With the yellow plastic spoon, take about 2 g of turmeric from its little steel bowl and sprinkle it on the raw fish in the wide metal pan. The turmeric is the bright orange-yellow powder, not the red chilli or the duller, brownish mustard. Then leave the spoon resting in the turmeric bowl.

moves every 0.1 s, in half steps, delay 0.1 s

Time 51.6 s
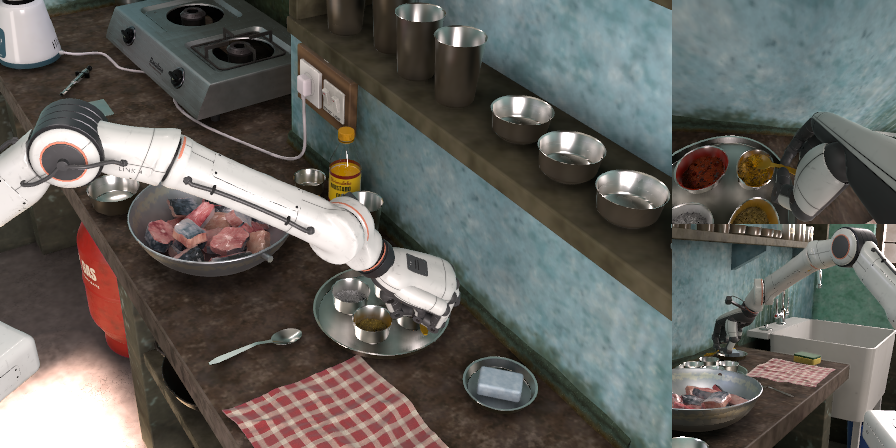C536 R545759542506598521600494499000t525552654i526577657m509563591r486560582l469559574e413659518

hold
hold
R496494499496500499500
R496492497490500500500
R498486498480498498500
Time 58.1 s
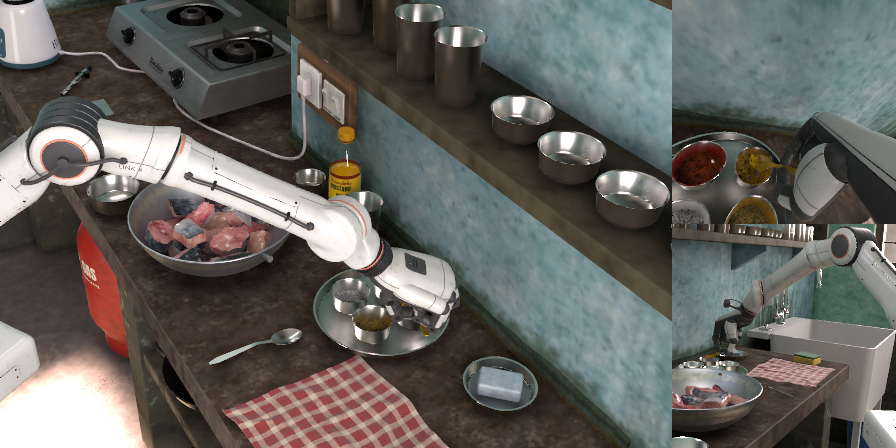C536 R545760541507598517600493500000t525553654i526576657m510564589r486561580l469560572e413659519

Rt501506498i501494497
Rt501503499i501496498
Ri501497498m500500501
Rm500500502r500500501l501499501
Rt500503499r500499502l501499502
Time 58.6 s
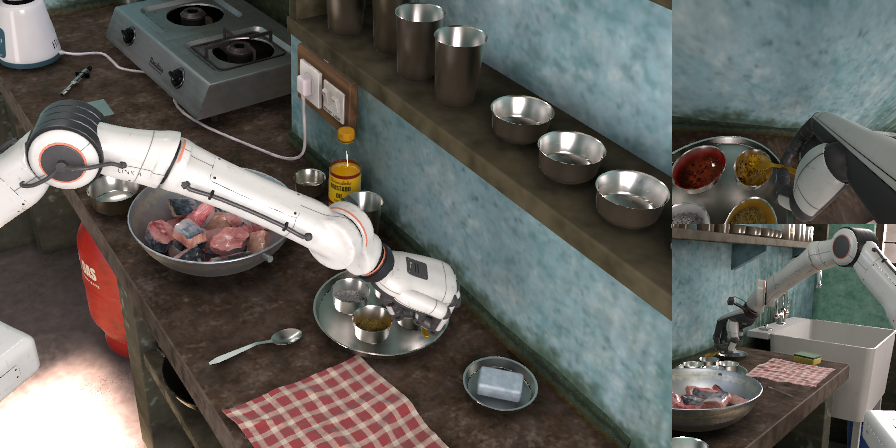C536 R545760541507597522600493500000t525552655i527576657m510564590r486561580l469560572e413659517

Rm500499502
hold
hold
hold
hold
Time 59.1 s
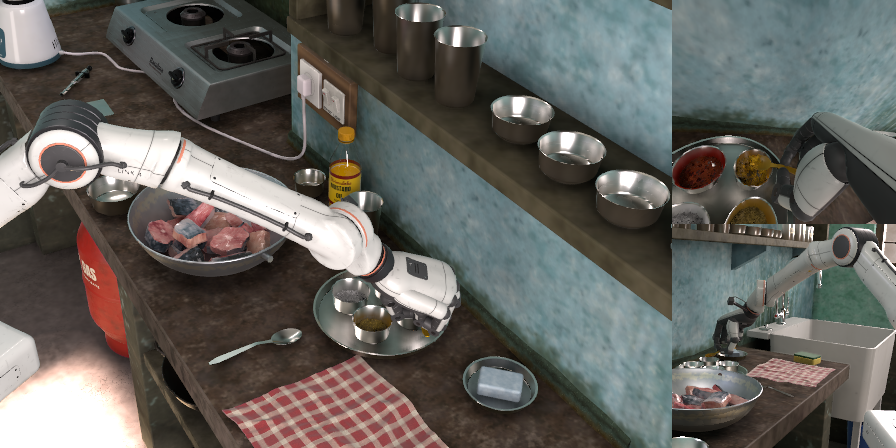C536 R545760541507597522600493500000t525552655i527576657m510563592r486560582l469558574e413659517

hold
hold
hold
hold
R494492501500500502500
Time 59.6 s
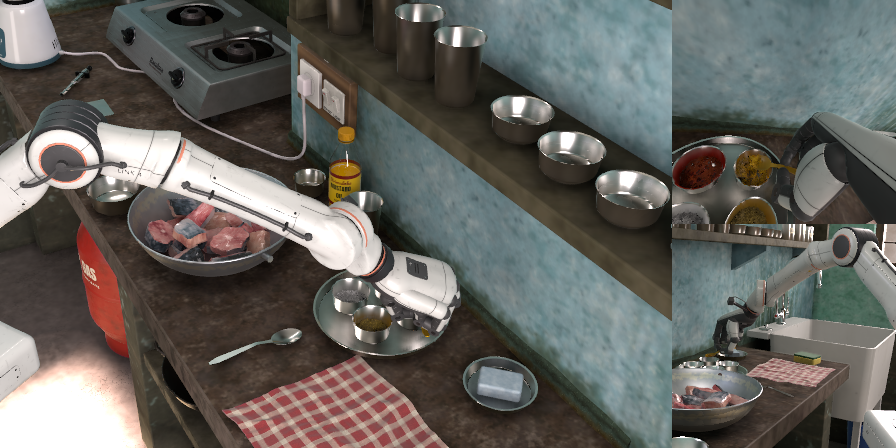C536 R545760541507597522600493500000t525552655i527576657m510563592r486560582l469558574e413659517

R489486504497498504500
R482476510495498505500
R471470514494498509500
R455464521489496512500t501504498
R443462527487494514500i500496498m500501499r499500499
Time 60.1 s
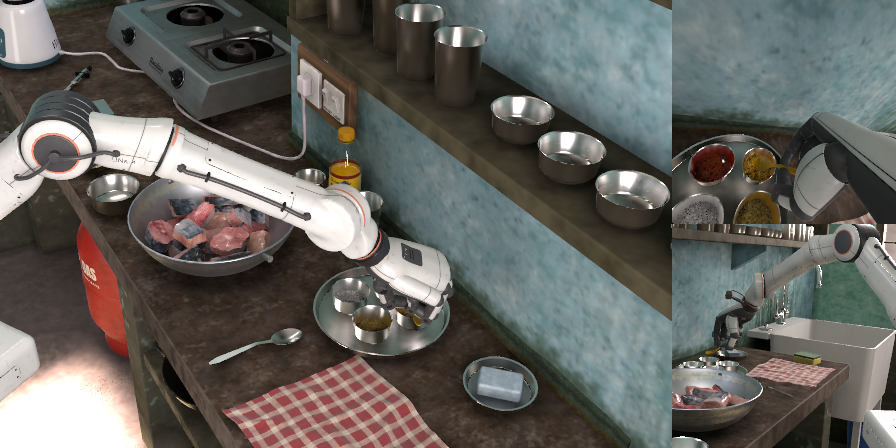C536 R540755543501598519600499501000t525552655i527576657m510563592r486560582l469558574e410656519

R432462533489494514500t501505498i500495498r499501498l500500499
R423464537493494513500t501506498i501494497m500501498l500501499
R418468540496494507500i501493497r500501498l500501499
R416472542499494504500t501507497i501493496
R416476540500494502500m500500499l501500499
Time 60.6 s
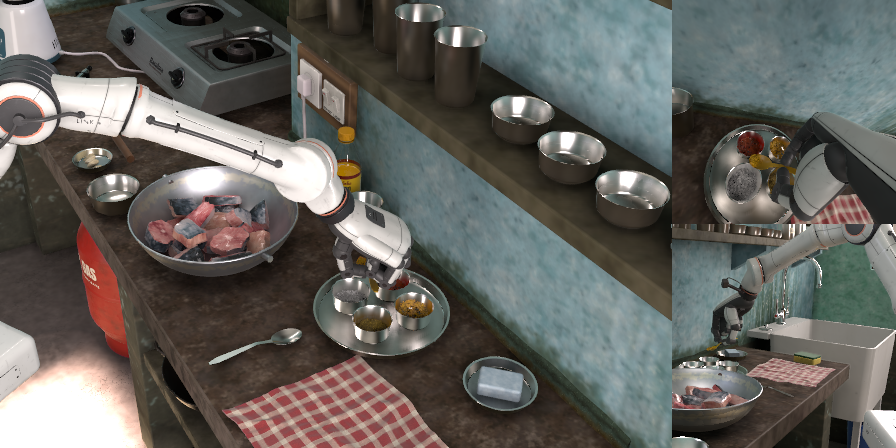C536 R520746553493599512600507506000t525553654i526576657m510564590r485561580l468559573e398645523

R414480540500494502500
R414482540500494500500
R412484541498494500500
R412488543498492498500
R414490541498492498500
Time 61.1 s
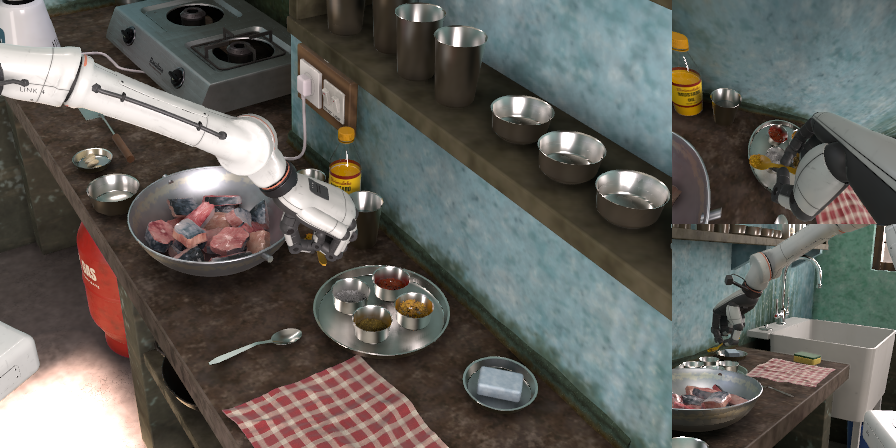C536 R497741564494599510599505511000t525553654i526576656m510564589r486561580l469559572e380634524

R414492541499492496500
R412494543499490494500
R419498538499488494500
R428500534497488493500
R439502528491488492500
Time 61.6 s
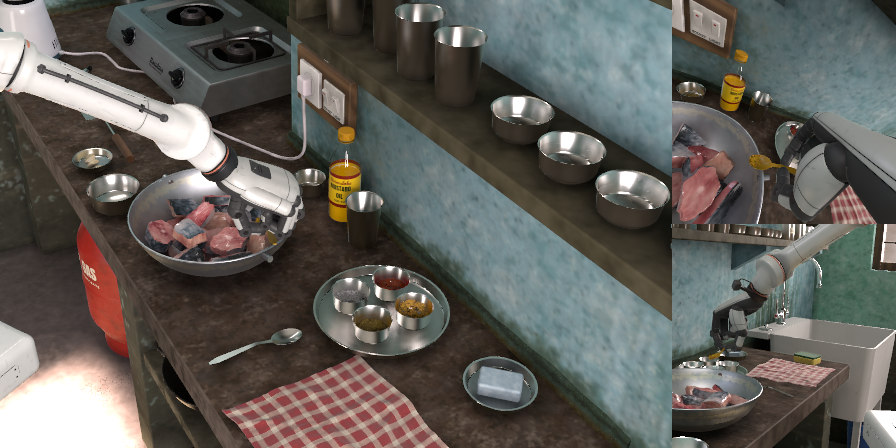C536 R475740575500600509598498520000t525553654i526576656m510564589r486561580l469559572e362627522

R454504523485490493500
R465506519482492490500
R472506515482492488500
R477504512484494490500
R484504509487496491500
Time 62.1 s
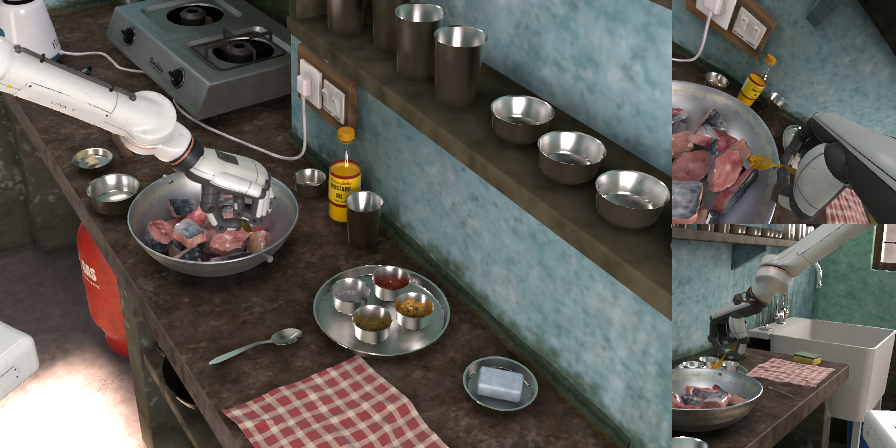C536 R465741580510599495595492529000t525553654i526576656m510564589r486561580l469559572e354626521

R491504506491496494500
R493502503495498497500t501506497i501494497
Rt501504498i501496498
Rt500503499i500497499m500500501l501500501
Rm500500502r500500501l501499502
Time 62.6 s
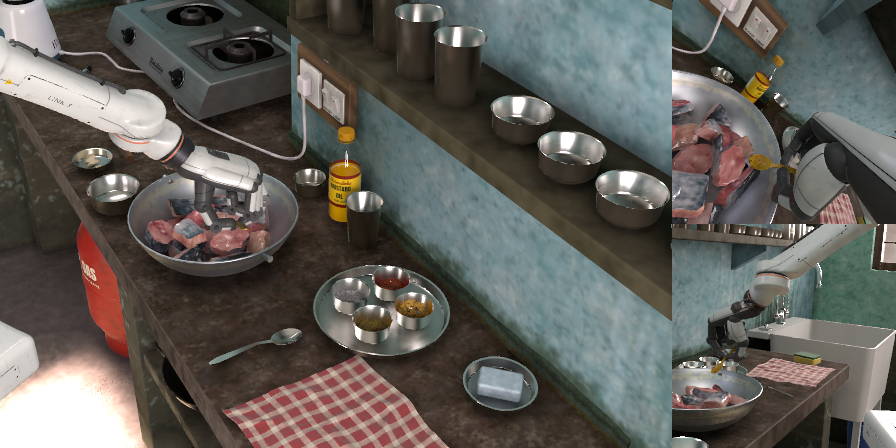C536 R463742581514598489595490531000t525552654i526576657m510564589r486561580l469559572e354626522

Rr500499502
Rm499499502
hold
R500500498
hold
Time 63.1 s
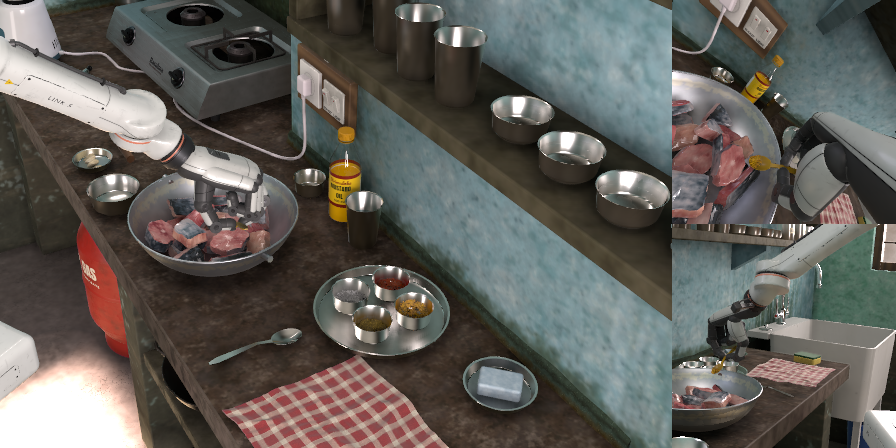C536 R463742581514598489595490531000t525552654i526576657m509563592r486560582l469558574e354626522

R500500498
hold
hold
R499498504491494494500
R500496508482488490500
R500494512478486489500i501496498
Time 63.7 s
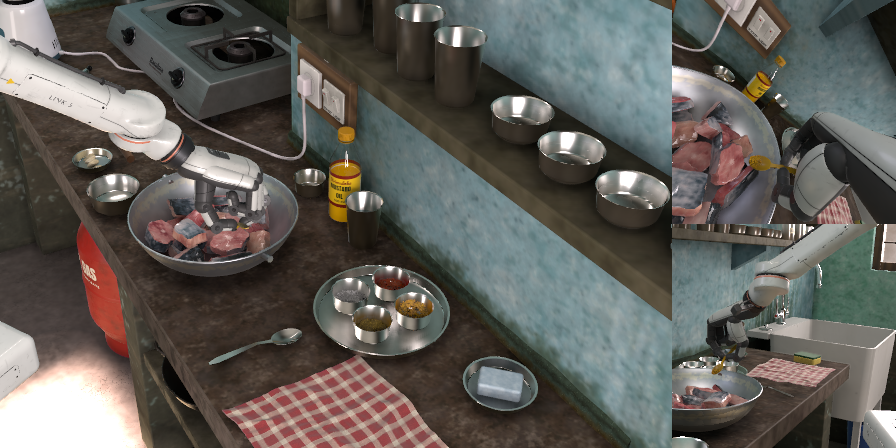C536 R464742581517597485593489535000t524552654i526576657m509563592r486560582l469558574e354626522

R500492512478484487500t501503499
R497492514479484485500
R497494514477484485500
R497494516477484485500
R495494515479484485500
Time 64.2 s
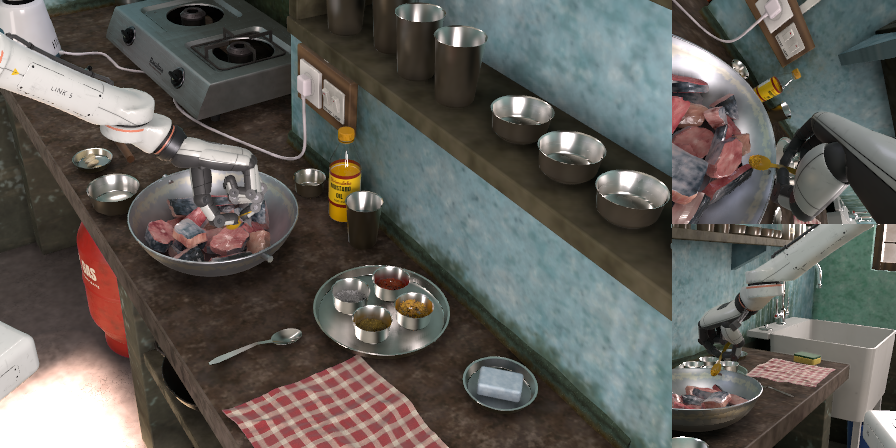C536 R465740584532589468585487551000t525552655i527576657m509563592r486560582l469558574e355626525

R493492515479484483500
R493490515479484481500m500500501
R495492513477484481500
R496496511477484481500
R491496514480482479500
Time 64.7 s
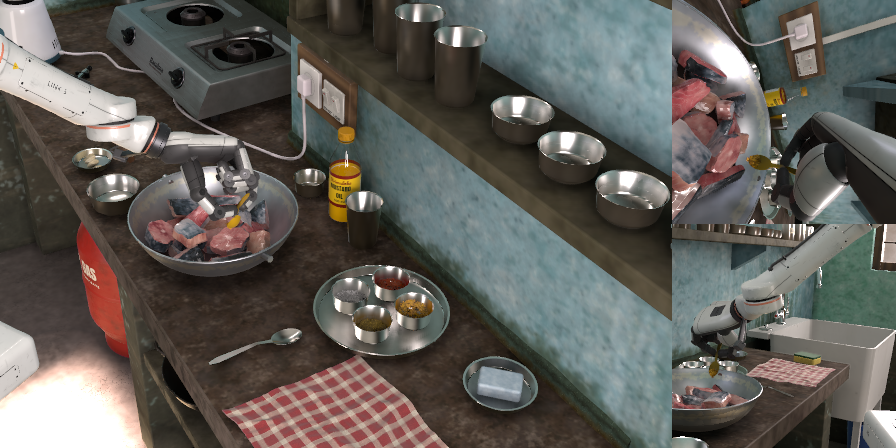C536 R464737587552574457574486566000t525552655i527576657m509563592r486560582l469558574e355627528

R484492519480482478500
R491494513482484478500t501504498i501496497m500501499
R501500506482484478500t501505498i501495497m500501498r500501499l500501499
R490500510484484480500t501506498i501494497r500501498
R478496518484484478500i501494497m500500498
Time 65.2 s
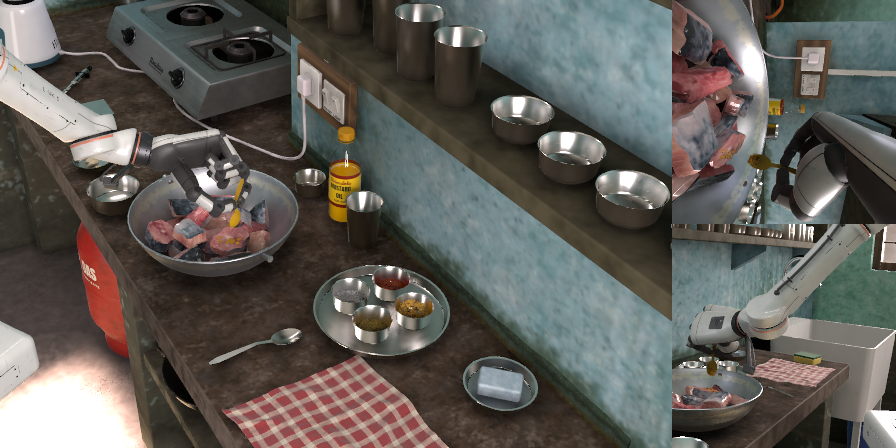C536 R464735591572553456559486579000t525552654i527576657m509564591r486560581l469559574e356628532

R488496510484484476500t500504499i500496498l500500499
R507502497486486479500t500504498
R493504503489488483500t501505498i501495497
R474502515493490486500m500501499r499501499
R491500506494494489500t501504499i501496498
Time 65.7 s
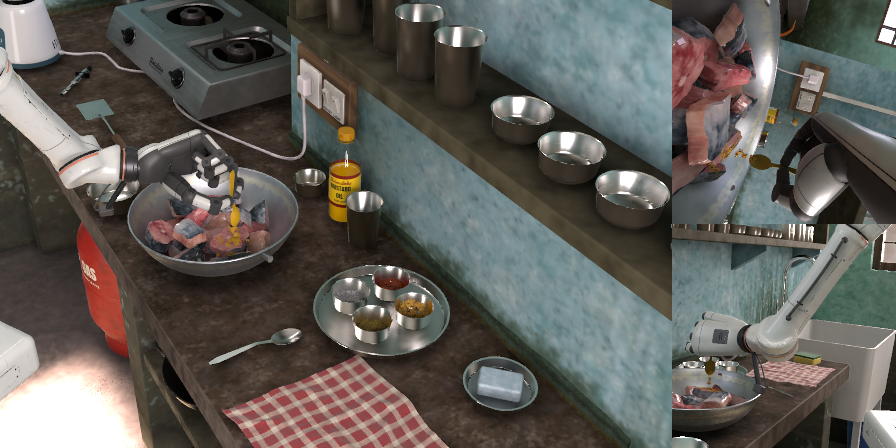C536 R461734595586533462545486588000t525552655i527576657m509563590r486561580l468559572e358629537

R518500490494496491500t501505498
R505502495495496493500i501495497
R476504509497496493500
R489500504497496493500
R520496490497498495500i500496498
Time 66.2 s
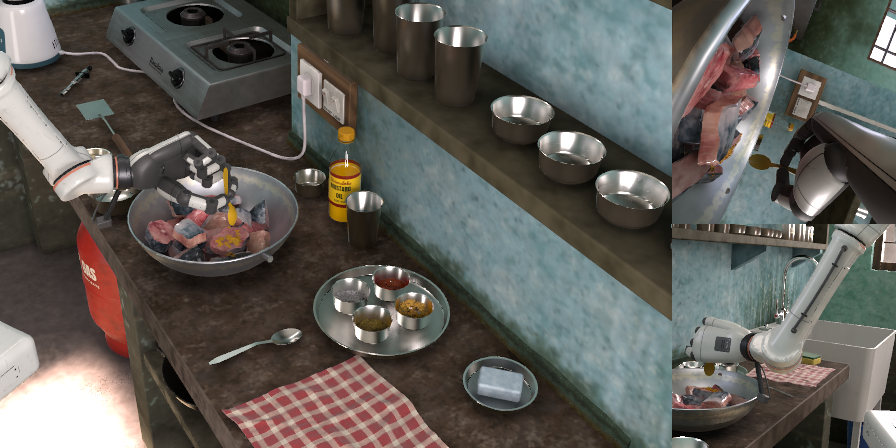C536 R459734596590524465539487591000t525552655i527576656m509564589r485561580l468559572e359630540

R516498491498498498500i500495498
R492500500t500503499i500497499l501500500
R485500505500500498500m500499502r500499501l501500501
hold
Rm500499503r500499502l501499502
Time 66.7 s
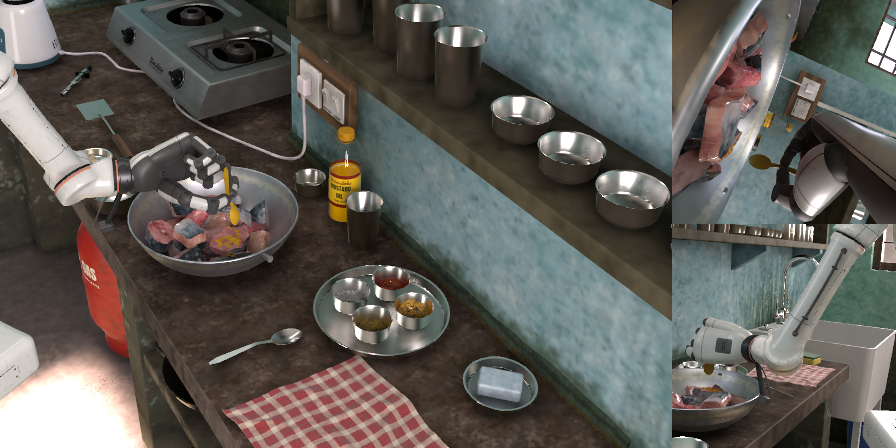C536 R460734596591522465538487592000t525552655i526576657m509564590r485561580l469559573e360631541

hold
R500498498
R505496495
R510492492504504503500
R521488488509510506500
R532484482513516509500
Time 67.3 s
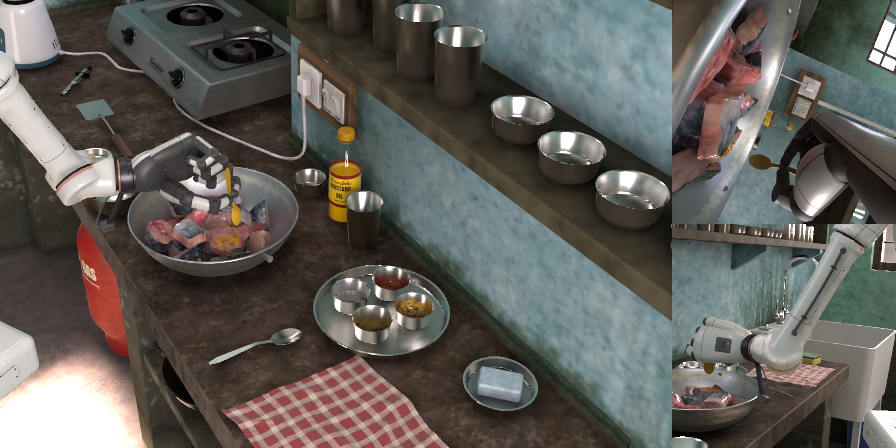C536 R461733595591523464539486591000t525552655i526576657m509563592r485560582l469558574e360631541

R549484471516520511500
R565486460520524514500t501504498i501496497
R579490453520526514500t501505498i501495497m500501499r500501499l501501499
R589492447521526515500i501494497r500501498
R593496444521526515500t501506497i501494497m500501498
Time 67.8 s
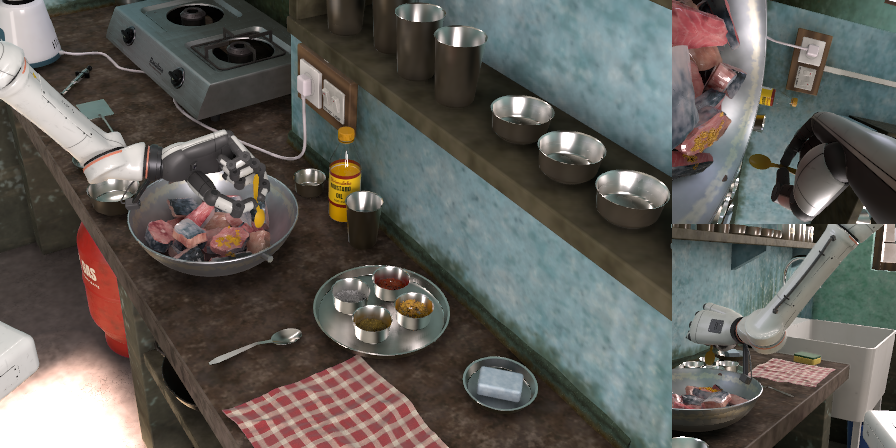C536 R476731586579539452559479578000t525552655i526576657m509563591r485560582l469558574e363630538

R594500442520524512500t501507497i501493497l500500499
R596504442520524512500i501493496r500500499
R596504442518522512500
R596506442518522512500
R596510440520524510500
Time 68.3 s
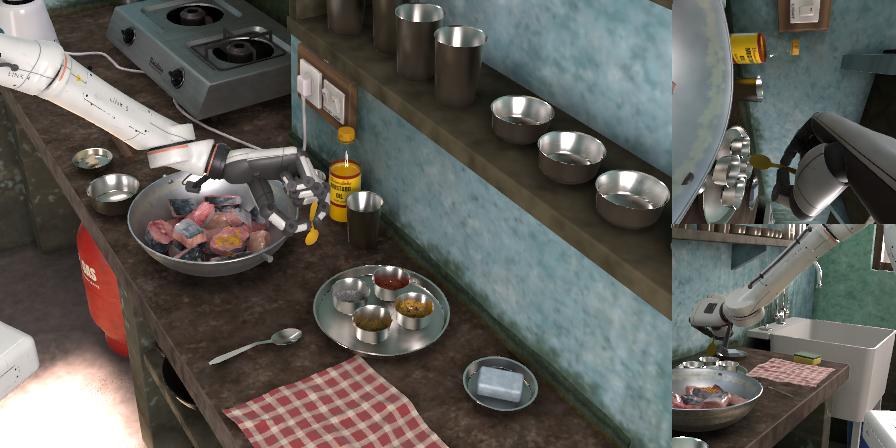C536 R501732570559558444578475557000t525553654i526576657m509564590r486561580l469559573e374634537

R596514442520524510500
R593516444518522512500
R593518444520524512500
R591522443522526513500
R580522451520524512500
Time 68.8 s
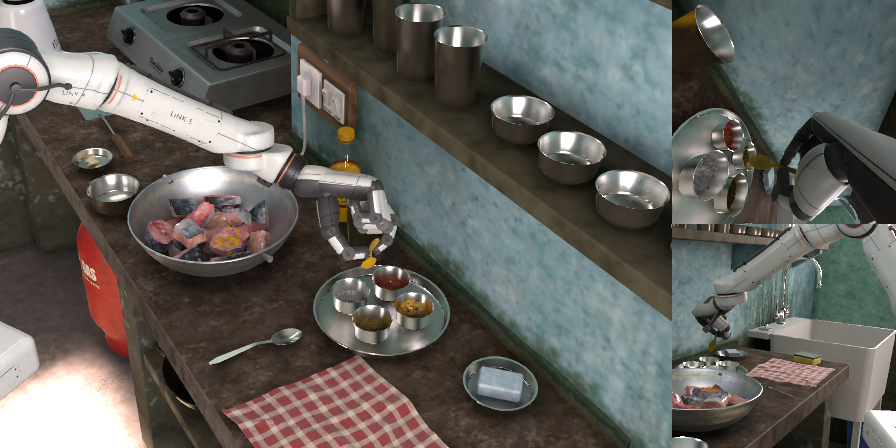C536 R527738554536575444592478531000t525553654i526576656m509564589r486561580l469559573e392643537

R570522457518524510500
R554522466516522510500
R536520475513516507500
R521514486509510504500
R510508492506506501500
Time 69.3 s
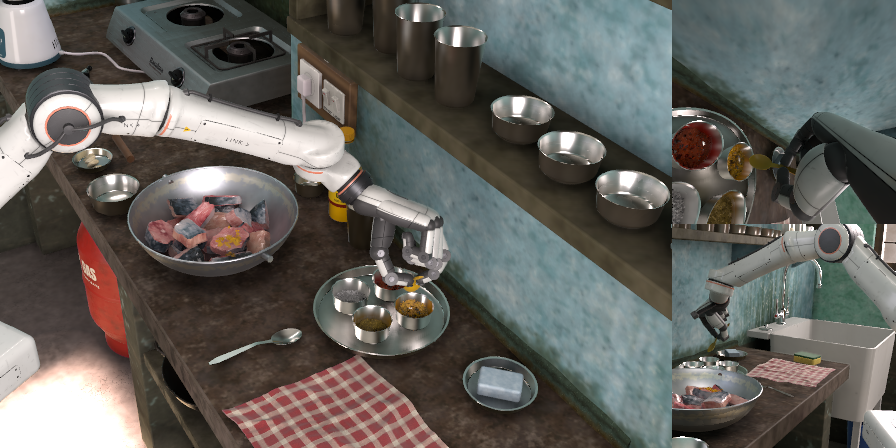C536 R543745544515586452599486507000t525553654i526576656m509564589r486561580l469559573e408657536

R505502497t501506497i501494497m500500499r500501499
Rt501504498i501496498
Rt500503499i500497499m500500501r499500500
R496498499m500499502r500499501l501500501
Rm500499503r500499502l501500502
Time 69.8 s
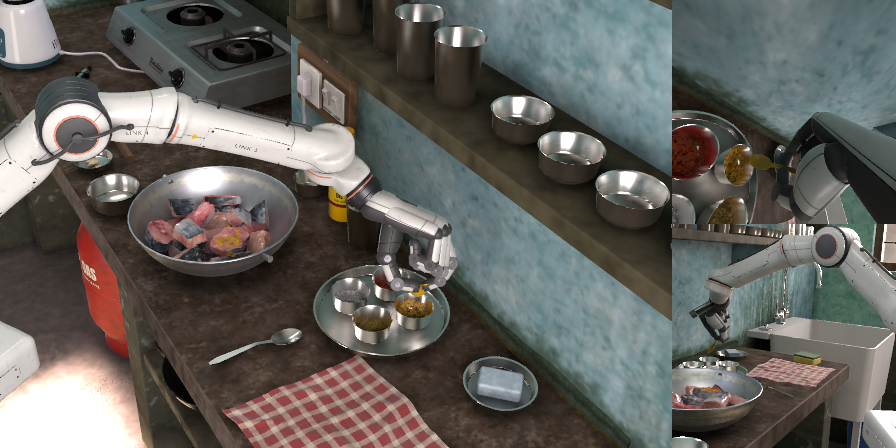C536 R545747543513588454599487504000t525552654i526576657m509564589r486561580l469559572e410660536

R495502503500498500500l501499502
R495506505502496502500
R494516507
R497526505
R497528505
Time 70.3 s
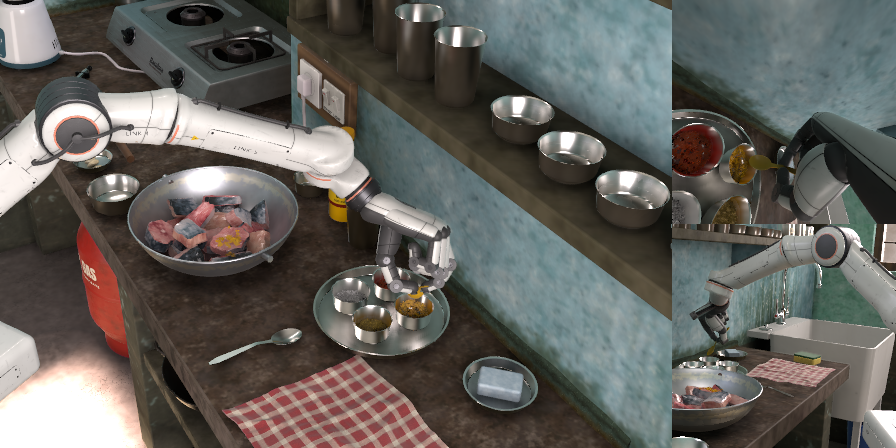C536 R545749544513588455599488506000t524552655i526576657m509563591r486560582l469558574e410660536

R497524504
R497520504502498500500
R497520505504498501500
R497518504504500499500
R497518505506500499500
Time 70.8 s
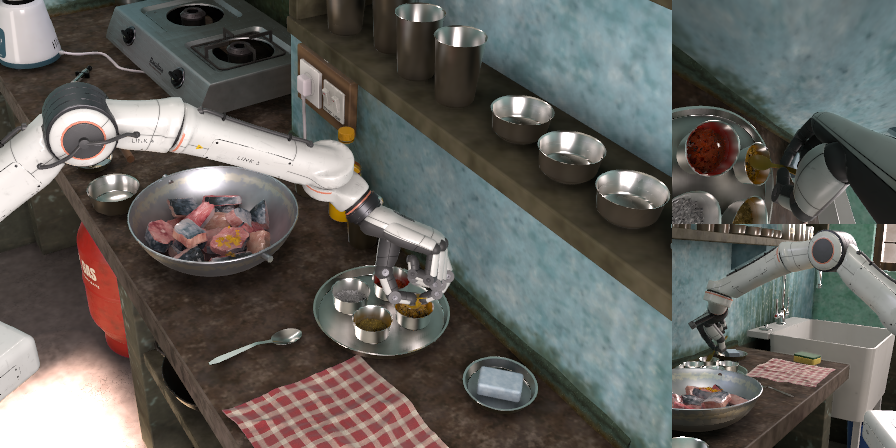C536 R545756546513589456599489507000t524552655i526576657m509563591r486560582l469558574e412663537

R497512505
R495508503504500501500
R497506505504500501500
R497504504504500501500
R497502504
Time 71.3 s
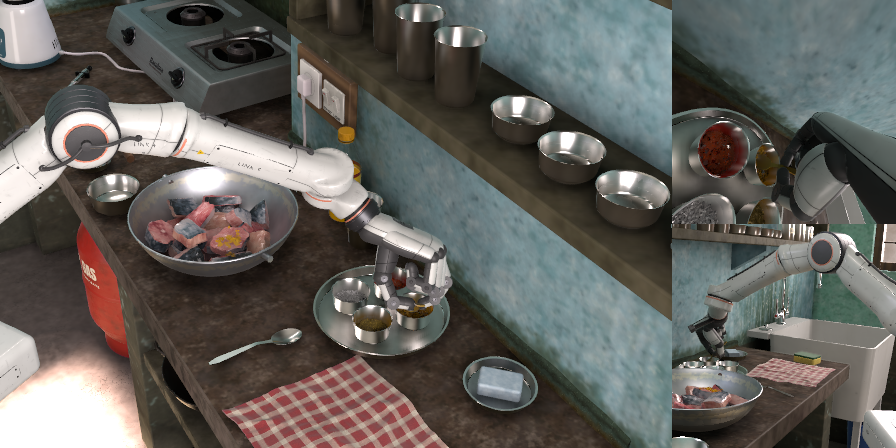C536 R544761547513591460599489506000t524552655i526576657m509563591r486560582l469558574e412664537

hold
hold
hold
hold
R496496499
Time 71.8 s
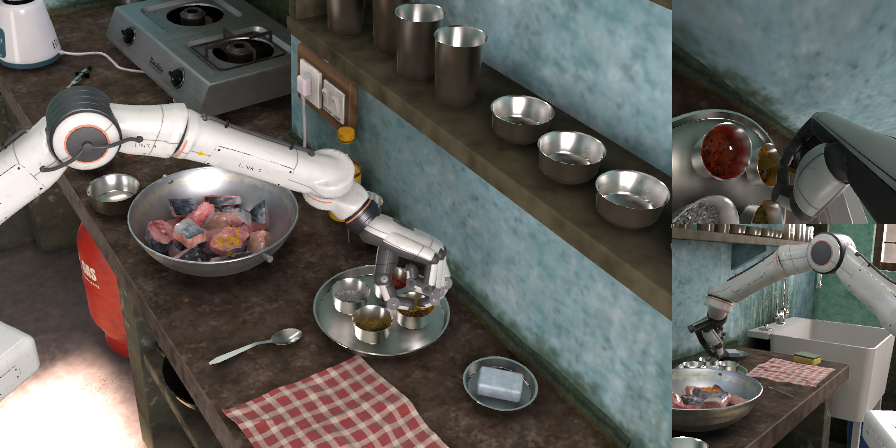C536 R544761548513591461599489506000t524552655i526576657m509563591r486560582l469558574e413664537

R496494499
R496494499
hold
hold
hold
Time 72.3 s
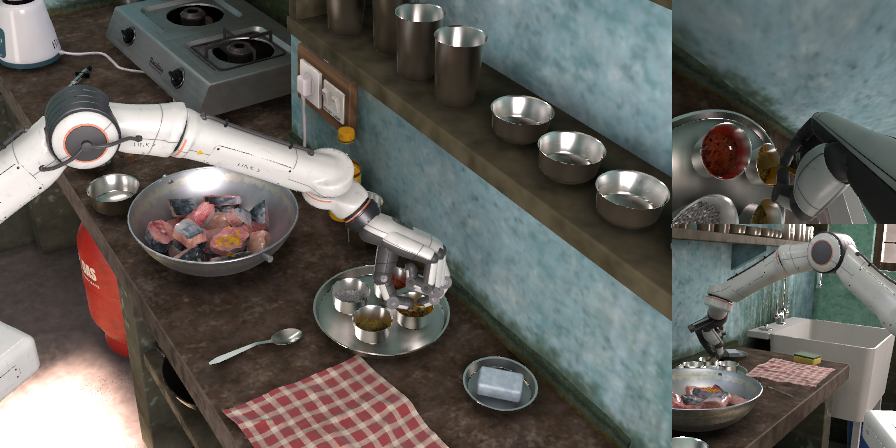C536 R544761548513591461599489506000t524552655i526576657m509563591r486560582l469558574e412663537

hold
hold
Rt501502499i501497498m500500501
Rt500501500i500499500
Rt500499500i500501500m500500499
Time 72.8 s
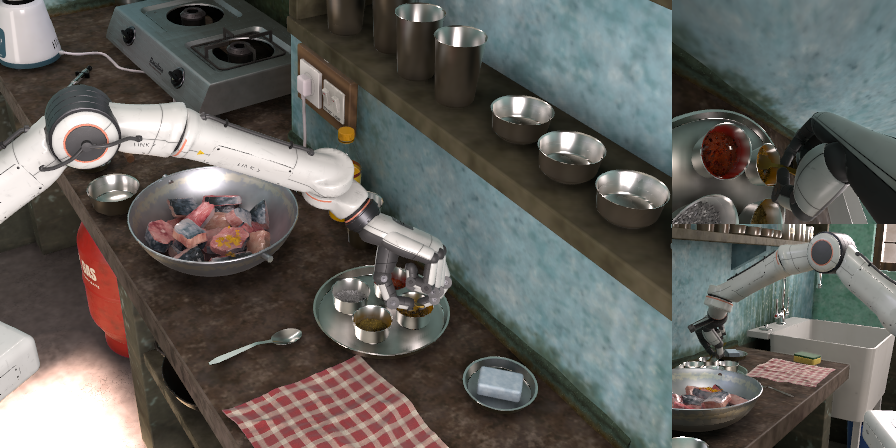C536 R544761548513591461599489506000t524552655i526576657m509563592r486560582l469558574e412664537

Rt500499500m500500499
Rt500498500i500502500
Rt500497500i500503500
Rt500494500i499507500m500500503r500499502l500499502
Rt500490500i498512499m500499507r500500504l500500504
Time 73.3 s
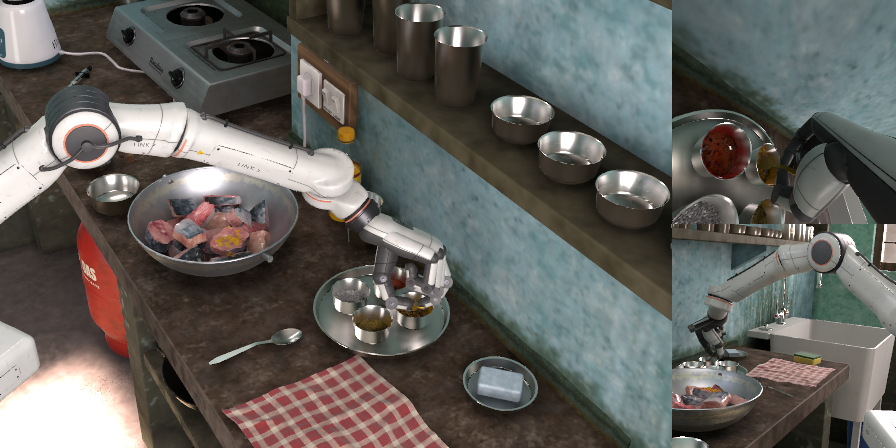C536 R544761548513591461599489506000t524550655i526579658m509563591r486560582l469558574e412664537

Rt500494500m500499510r500501505l500499505
Rt500498500m500499509r500501505l501500504
Ri500501500m500500507r500500503
Rm500500503r500497506l501500502
R496496499m500501502l500500502
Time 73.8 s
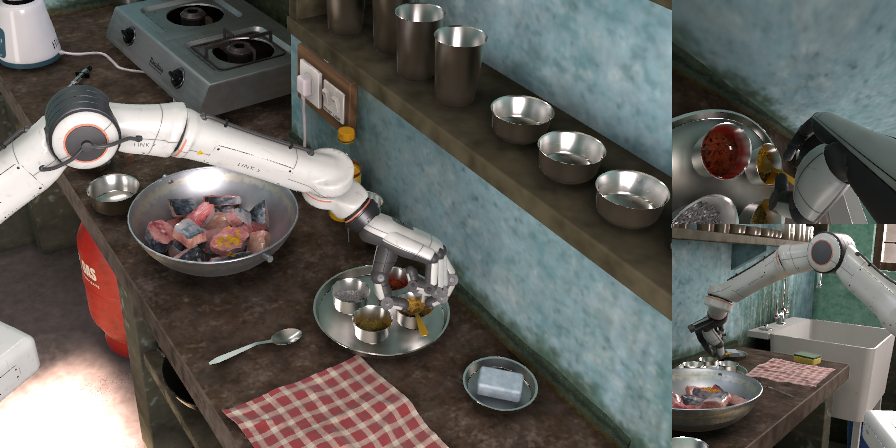C536 R544761548513591461599489506013t524542655i524591657m509561603r486561588l469557580e412664537

R496492499l500500502
R496484501r500499502l500500502
R494472501m500500501
R492462500l501499501
R486452499l501499501
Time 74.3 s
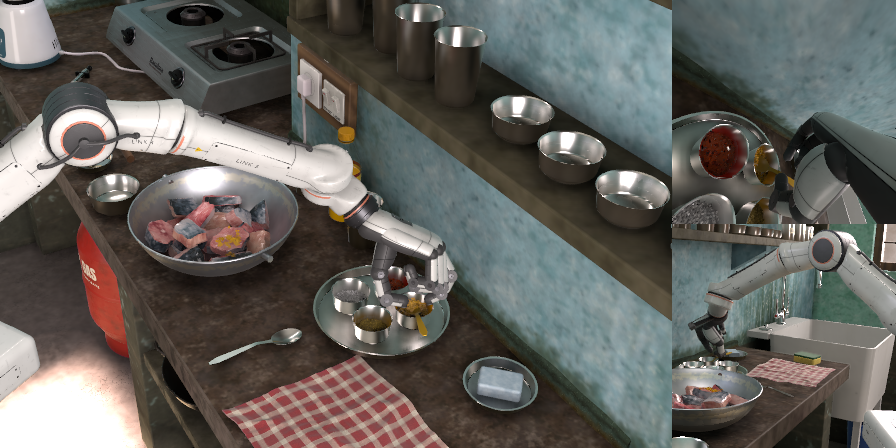C536 R543758548513591461599489506013t524543655i525591657m509562605r486557594l469557583e411662537

R478446498
R470442496l500499501
R464444495
R457444491
R451444490
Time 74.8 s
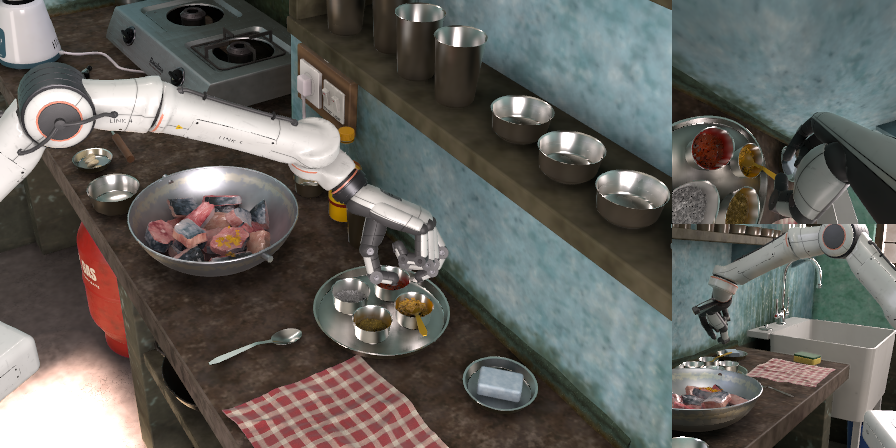C536 R538744548513591461599488506012t524543655i525591657m509562605r486557594l469555584e404653535

R448448487l501500500
R446452487
R455466489
R469478494
R484490497
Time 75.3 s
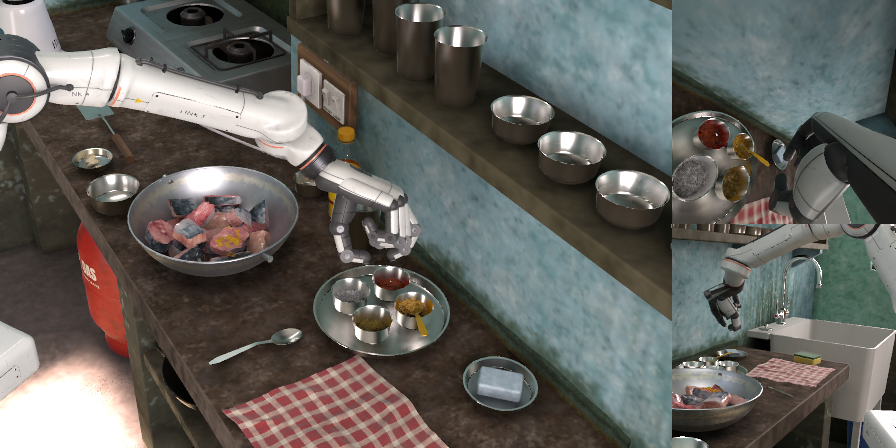C536 R525732545514591461599488506012t524543655i525591657m509562605r486557594l470555584e391641531

hold
hold
hold
hold
hold
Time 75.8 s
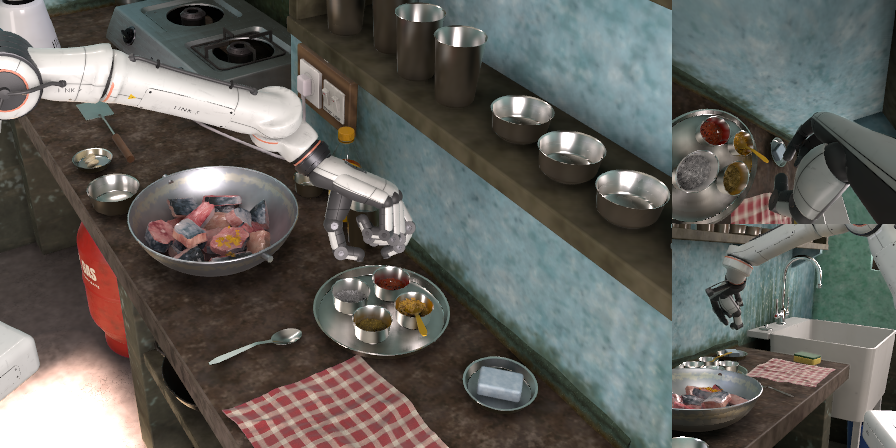C536 R523731545513591460599489506012t524543655i525591657m509562605r486557594l470555584e390640531

hold
hold
hold
hold
hold
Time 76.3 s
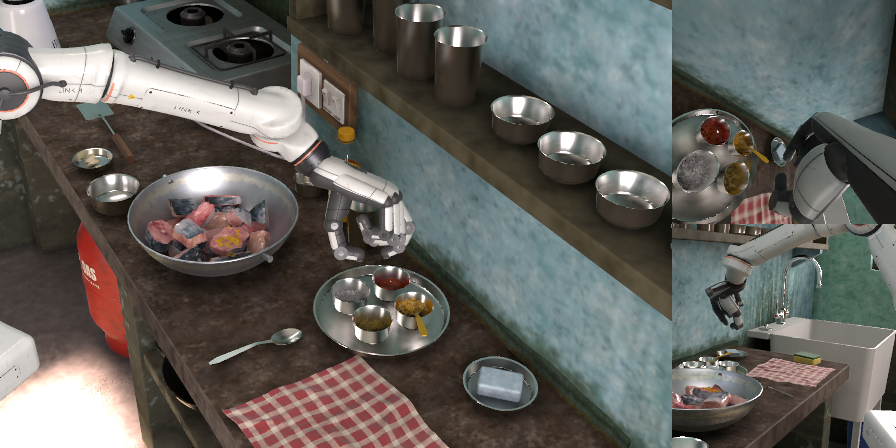C536 R523731545513591460599489506012t524543655i525591657m509562605r486557594l470555584e390640531

hold
hold
hold
hold
hold
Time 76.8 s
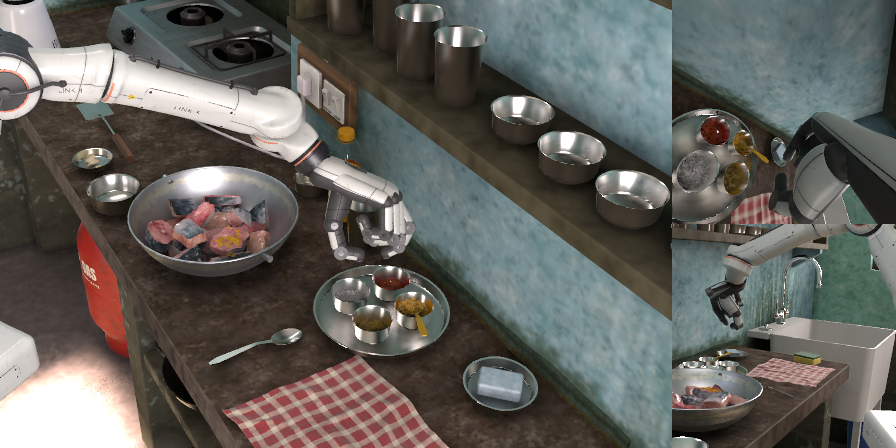C536 R523731545513591460599489506012t524543655i525591657m509562605r486557594l470555584e390640531

hold
hold
hold
hold
hold
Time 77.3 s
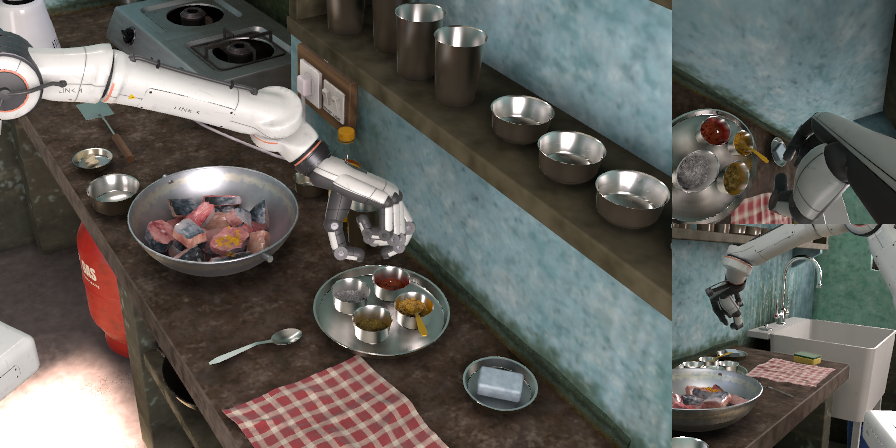C536 R523731545513591460599489506012t524543655i525591657m509562605r486557594l470555584e390640531

done
